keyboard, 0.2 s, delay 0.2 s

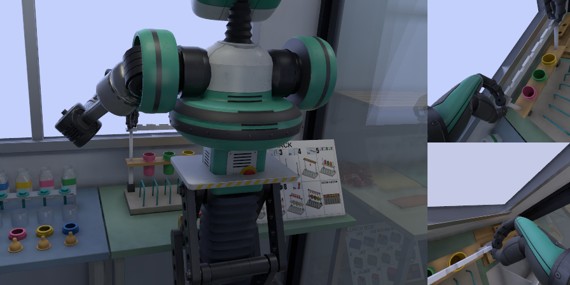R -4 431 1600, 1 100 0, 52 0 85, 23, tips 15 28 124, 24 65 125, 6 66 126, -9 40 59, -21 40 53. L -286 433 1503, 1 100 0, -13 0 -99, 23, tips 16 -27 124, 24 -66 126, 7 -66 124, -10 -40 59, -22 -40 54. Base. Camera 724, 2 31 95, 100 -6 0

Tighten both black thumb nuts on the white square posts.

R> q20 z9 thumb 0 -3 0 index 0 4 0 middle 0 3 0 L> a1 f1 q20 z9 thumb 0 4 0 index 0 -5 0 middle 0 -4 0 ring 0 0 1 little 0 0 1
